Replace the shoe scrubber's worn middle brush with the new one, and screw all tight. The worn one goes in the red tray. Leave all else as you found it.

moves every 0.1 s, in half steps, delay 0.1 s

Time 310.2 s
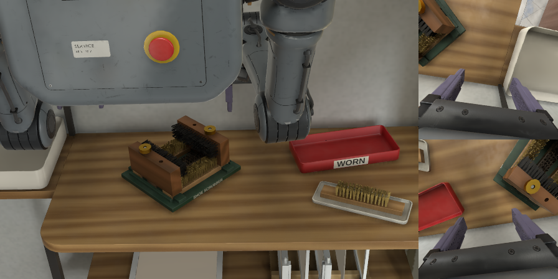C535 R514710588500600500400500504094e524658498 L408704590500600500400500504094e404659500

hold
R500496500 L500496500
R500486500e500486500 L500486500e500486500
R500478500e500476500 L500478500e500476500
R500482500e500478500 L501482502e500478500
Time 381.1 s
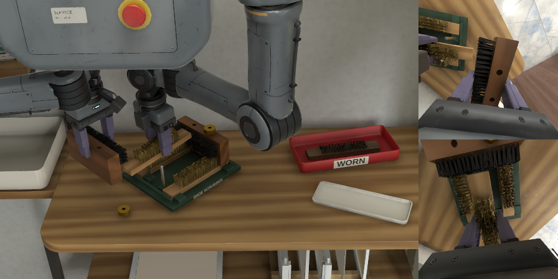C535 R458719560505600505569500428036e518659495 L426701538500600500427500431055e353648503

hold
R500528500496498505500
R502558499490496507500
R503574501489496510500
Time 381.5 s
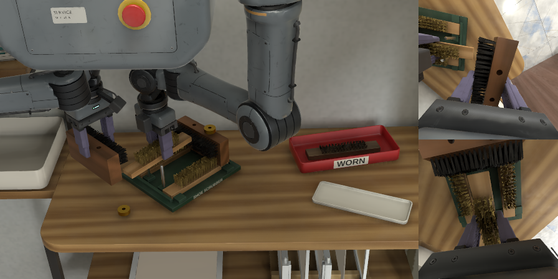C535 R459726560502600501570499429036e517659496 L426701538500600500427500431055e353648503

R506572504490496512500
R515552512492496511500
R524530521493496508500e488498506
R523518522496498506500
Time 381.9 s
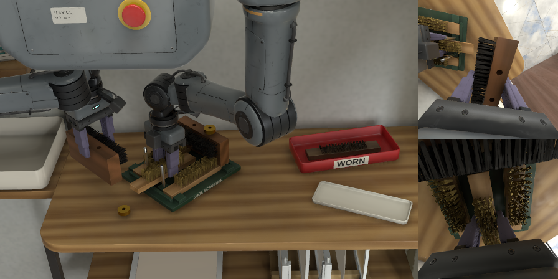C535 R462737563495600494572500431036e515658498 L426701538500600500427500431055e353648503

R517512516500500504500
R515506512
R514504511
R511504508
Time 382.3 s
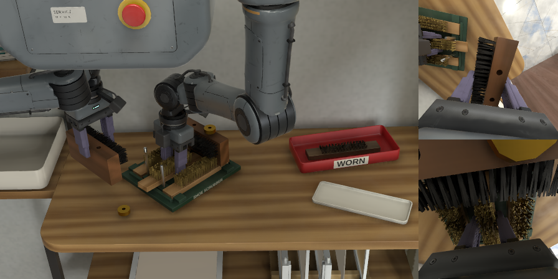C535 R465739566493600495572501431036e516658500 L426701538500600500427500431055e353648503

R508502507499502503500
R506500504498504501500
R506500499497508499500
R508500498499510498500
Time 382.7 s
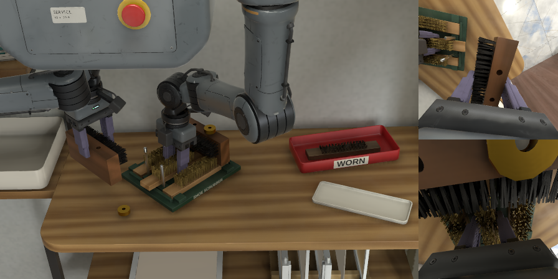C535 R466739567493600494571501429036e516658500 L426701538500600500427500431055e353648503

R508500498499510498500
R509500500498506496500
R510502502500500496500
R510502506501498497500
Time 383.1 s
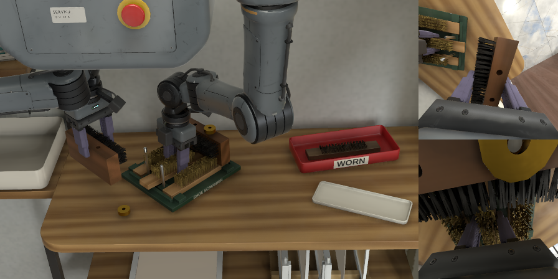C535 R466739567493600494569500428036e515658500 L426701538500600500427500431055e353648503

R508500507499498498500
hold
hold
hold
R509500509499500498500
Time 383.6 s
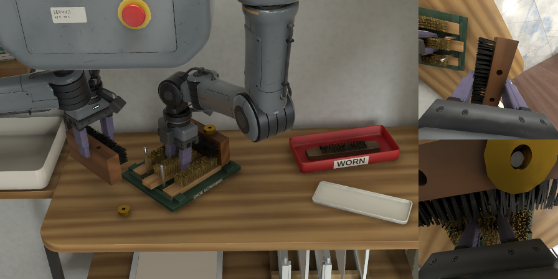C535 R467739568494600494570500429036e516658501 L426701538500600500427500431055e353648503

R515500517
R519500520500500496500
R517502516500500496500
R509502509502500495500
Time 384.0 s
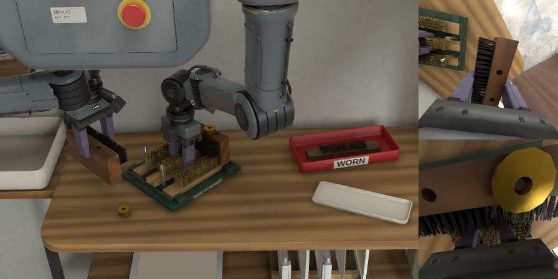C535 R470739571496600494570498429036e517658504 L426701538500600500427500431055e353648503

R505502504502502495500
R502504504502504495500
R500504504503506496500
R500502504502506499500
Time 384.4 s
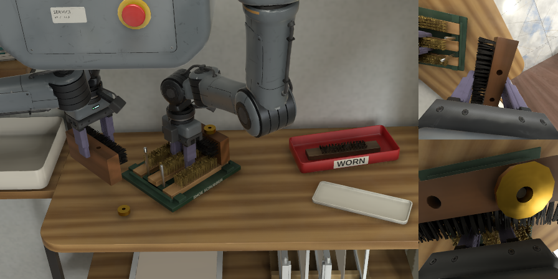C535 R470740572499600496569497427036e518657505 L426701538500600500427500431055e353648503

R500500504
R500502504503504501500
R501502502504502500500
R500504500504500500500
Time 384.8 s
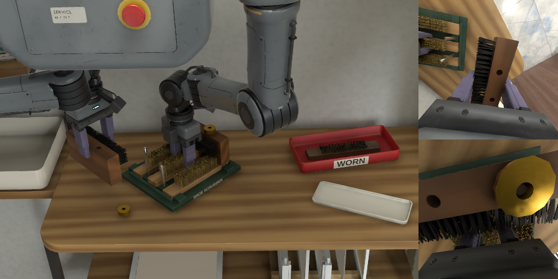C535 R470740572499600498568499427036e519657504 L426701538500600500427500431055e353648503

R501504497504498498500
hold
R499502498
hold
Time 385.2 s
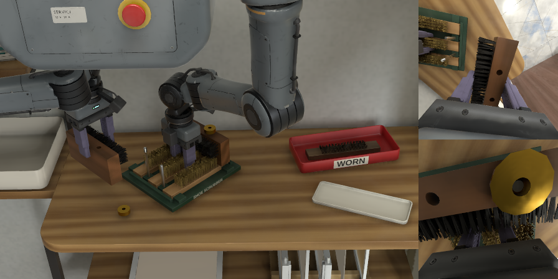C535 R470741572500600500569500427036e520657504 L426701538500600500427500431055e353648503

hold
R500500500
hold
hold
hold
R500500500500500500510
R500500500500500500507
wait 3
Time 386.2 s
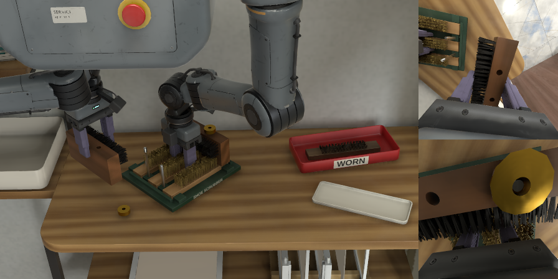C535 R470741572500600500569500427046e520657504 L426701538500600500427500431055e353648503

hold
R500488500
R500460500502500499500
R500432500503500496500
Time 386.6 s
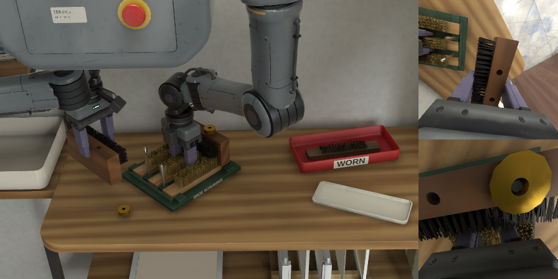C535 R470740572500600500569500427043e520657504 L426701538500600500427500431055e353648503

R500414500503500496500
R502406504503504496500
R509406509503516496500
R520422517504536498500
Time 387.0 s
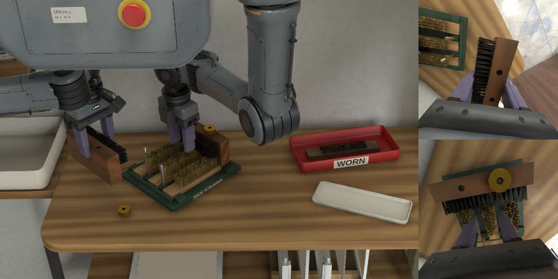C535 R471719572503600503567500426043e515659496 L426701538500600500427500431055e353648503

R533454526503560501500
R543480532501576502500
R547494534499582503500
R545498535500584504500 L507500505
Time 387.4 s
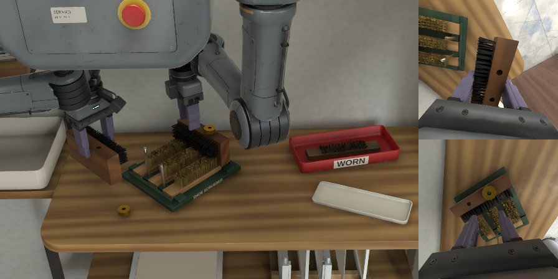C535 R479711578503600503526502403043e513658496 L426701538500600500427500431055e353648503

R544498534500584504500 L527500518
R547496534499582503500 L548502532
R548496536499582503500 L558502540
R543498532499578503500 L561502541
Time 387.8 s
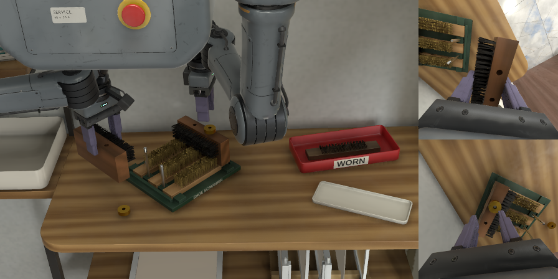C535 R487710584501600501470501404043e513658498 L432702542500600500427500431055e358650506

R535500525498564501500 L561502541
R524500517500544500500 L561502541
R512498510500522500500 L561500541
L558500538
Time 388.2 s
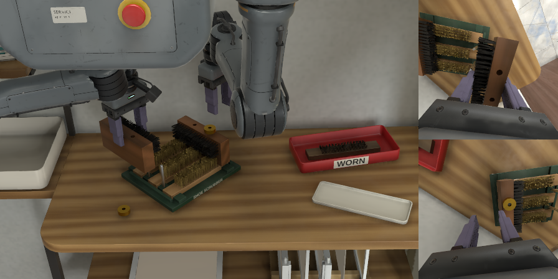C535 R495710590500600500428500431043e513658502 L447702552500600500427500431055e376655514

L549502534500500500500
L535502525
L518500513
hold
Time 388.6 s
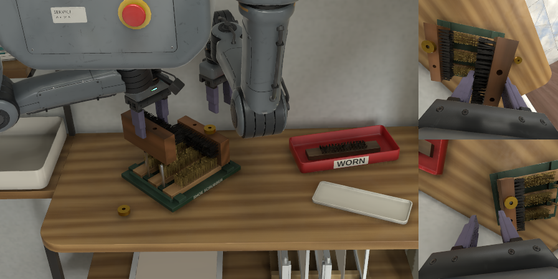C535 R496710590500600499427499431043e513658502 L456703558500600500427500431055e385656517

hold
L499498498
L500500500
L500504500
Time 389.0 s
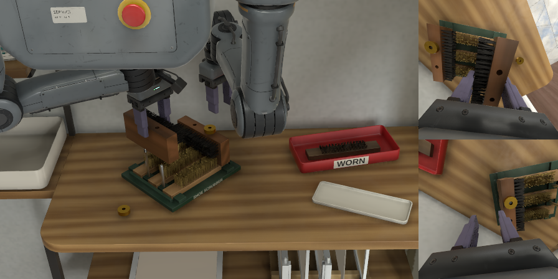C535 R495710590500600500427499431043e513658502 L456703558500600500427500431055e385656517

L500508500
L500510500
L500510500
L499510498
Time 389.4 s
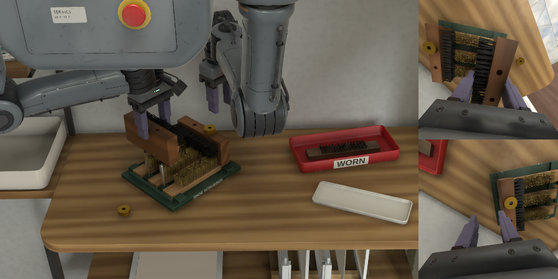C535 R495710590500600499427499431043e513658502 L456705558500600500427500431055e386657515

L500510500
L500510500
L502510499
L500510500
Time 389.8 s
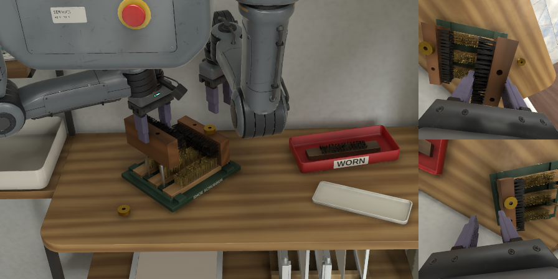C535 R495710590500600499427499431043e513658502 L456707558500600500427500431055e387657513

L500510500
L500510500
L500510500
L500510500
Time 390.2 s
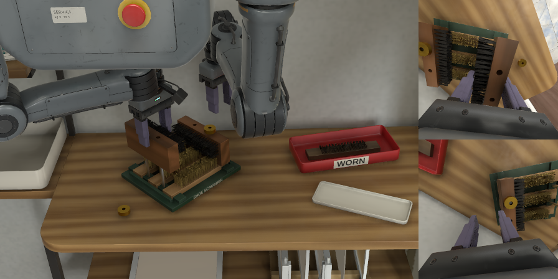C535 R495710590500600500427499431043e513658502 L456710558500600500427500431055e389658511

L500510500
L500510500
L501508502
L501504502
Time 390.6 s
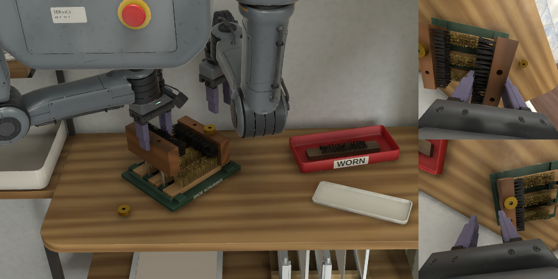C535 R495710590500600499427499431043e513658502 L456713558500600500427500431055e391658508

hold
hold
L500520500
L500542500
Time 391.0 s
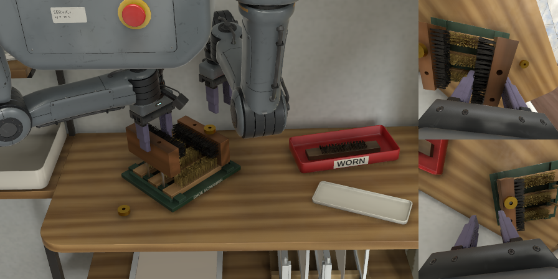C535 R495710590500600500427499431043e513658502 L456713558500600500427500431055e392658506

L501550497
L500546500500500500500
L500536500
L502524499
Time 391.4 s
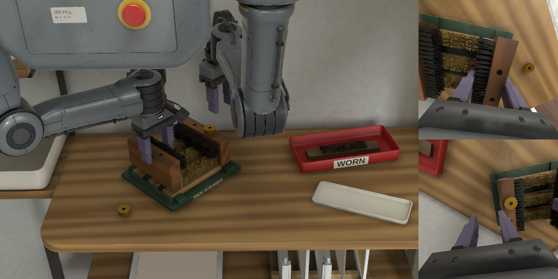C535 R495710590500600499427499431043e513658502 L456724558500600500428500431055e400659497

L500512500
Le512498496
hold
hold
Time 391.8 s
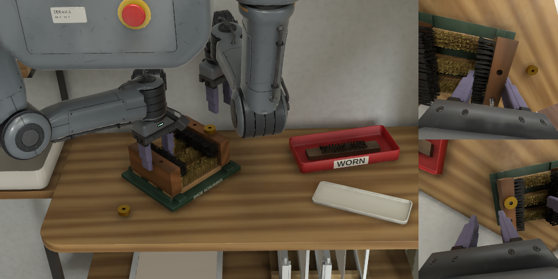C535 R495710590500600500427499431043e513658502 L456727558500600500427500431055e403658496

R500500500500500500505 L500500500500500500511
hold
hold
hold
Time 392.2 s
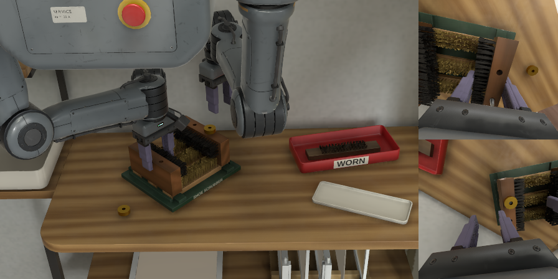C535 R495710590500600500427499431048e513658502 L457727558500600500427500431066e403658496

L498496501
L500476500
L497454499
L486448487
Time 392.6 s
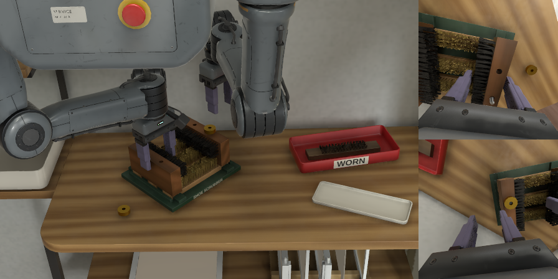C535 R496710590500600499427499431048e513658502 L457724558500600500428500431066e401658497

R497500499 L473458469
R489498483 L457478448
R481496467 L448496437
R475496459 L445506432
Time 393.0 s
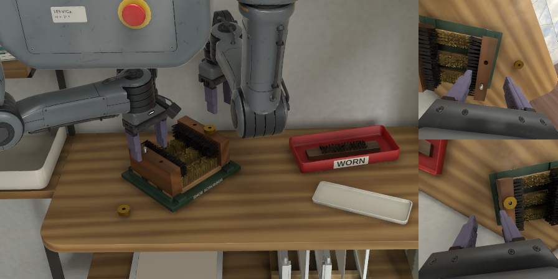C535 R494709588500600500427499431048e514658499 L449715550500600500427500431066e382658501

R475496459 L448510432
R477496464 L455524442
R482496469 L464538456
R490498480 L478546471
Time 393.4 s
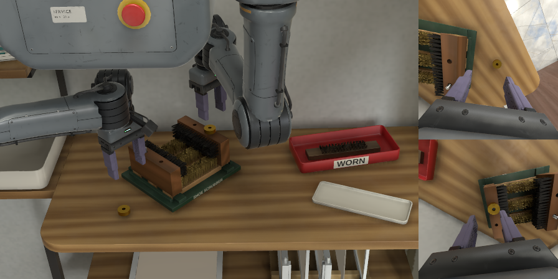C535 R488708580500600500427500431048e515659493 L439719537500600500427500431066e377656484

L488546486
R501500502502500499500 L494528496
hold
L499500503
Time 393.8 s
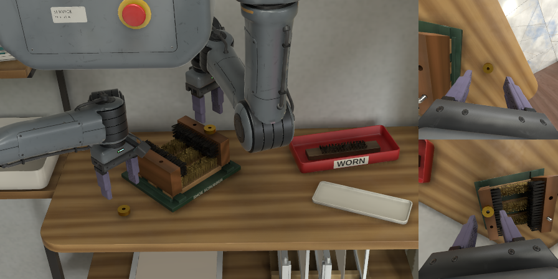C535 R488708578500600500427500431048e516659492 L436727534500600500427500431066e384654472

L501500502
hold
hold
R500516500500482500496 L500526500500500500478
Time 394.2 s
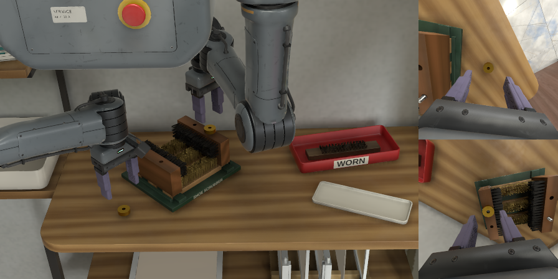C535 R488708578500600500427500431048e516659492 L436727534500600500427500431066e384654472

R500532500500464500500 L500554500
R504540498500454500500 L503566496
R502540499500452500500 L499564498
R498534501500460500500 L498552501
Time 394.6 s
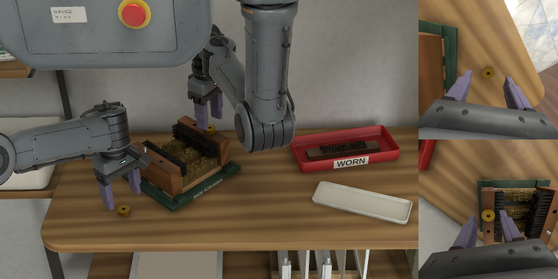C535 R488714578500600500445500417047e515659492 L436736534500600499427500431064e395652465

R498522501500470500500 L499536498
R500510500500482500500 L502518499
hold
hold
